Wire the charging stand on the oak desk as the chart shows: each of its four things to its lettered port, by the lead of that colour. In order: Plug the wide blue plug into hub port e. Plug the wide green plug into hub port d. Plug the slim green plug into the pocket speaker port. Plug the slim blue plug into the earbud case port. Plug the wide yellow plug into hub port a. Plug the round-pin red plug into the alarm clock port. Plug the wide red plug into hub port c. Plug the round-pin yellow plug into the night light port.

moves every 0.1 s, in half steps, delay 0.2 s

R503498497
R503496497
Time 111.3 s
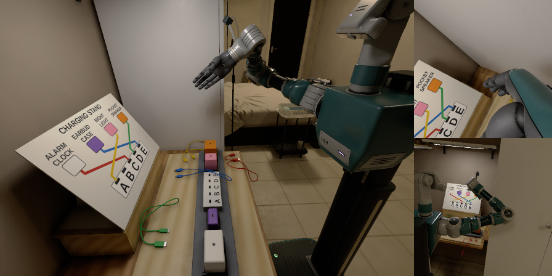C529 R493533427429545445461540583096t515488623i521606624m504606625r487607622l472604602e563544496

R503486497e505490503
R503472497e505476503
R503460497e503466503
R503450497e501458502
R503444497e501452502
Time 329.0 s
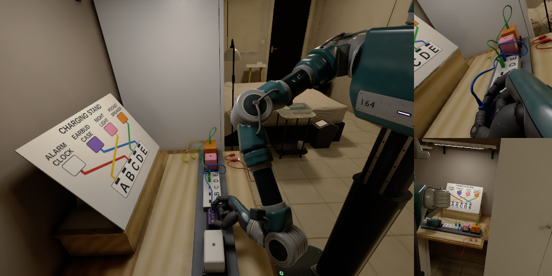C529 R495615344410542514509487599000t521538604i518558608m506545562r489543556l478542551e527545366

R505508496
hold
R503510497
hold
hold
hold
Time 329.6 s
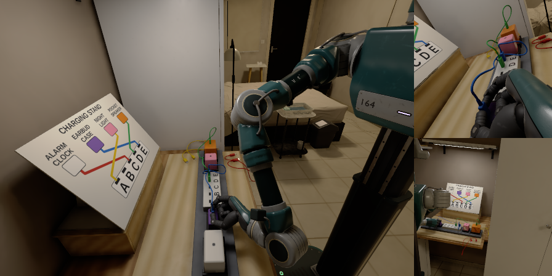C529 R495615344410541514509488599000t520538604i519558608m506545562r489543556l478542551e527545366

R503506497t499508496i502488493
R503502497t500500501i500499500
R503500497t500499500i499500500
R503496497t500498500i497501499
R510494496t499498499i499501499e501490492
R520488496t499497501i499501499e501480483
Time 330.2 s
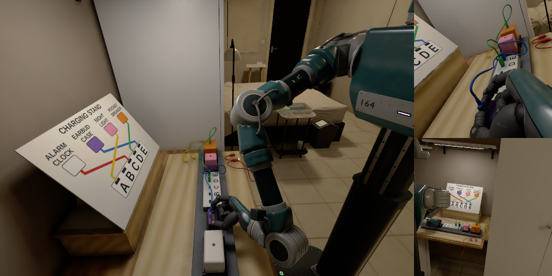C529 R495615343410542513509488599002t521536605i520561609m506545562r489543556l478542551e527545366

R533476495t499496500i499503499e502466475
R539468495t500498500e502460475
R527476495t500499500m500499503r500499502l500499501e503468479
R511492498500500500500t499498501m500499506r501497503l501498505e502488490
Rt498498501i499500500r500498506l501499503
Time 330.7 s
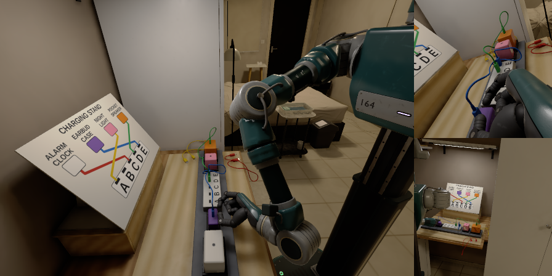C529 R501610342410542513509488599007t520533605i519564607m506545563r489543556l478542551e527538361

Rt498498501m500500506r500499504l501499506
Rm500500506
R503498500t499499501m500500505r500500502
R507488499m500500503r500500502
R514472498r500500502l500500501e498472491
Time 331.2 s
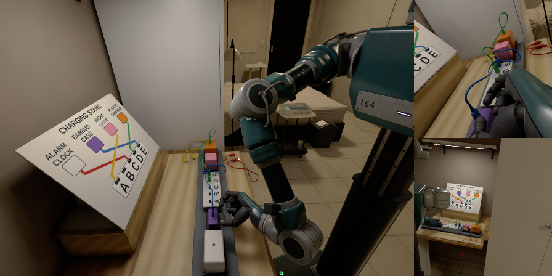C529 R501610342410542513509488599009t518530606i518564607m506544573r490540562l478540558e527537361

R519460497r500500502e498456486
R521454497r500500502e501452480
R517464498r500500502l501499501e502464485
R510482499
hold
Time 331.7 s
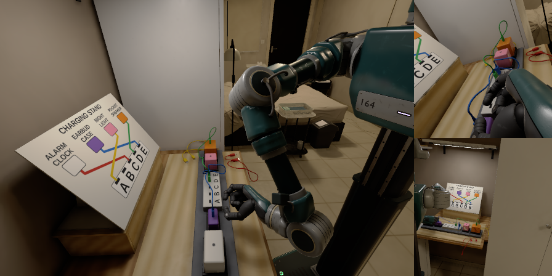C529 R505602342410542513508488599009t518530607i518564607m506544574r490540565l478539559e527528358

hold
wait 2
Rt500499501i499501503
Rt501493509i498509511
Rt501482516i497524517
Rt500469516i498533513
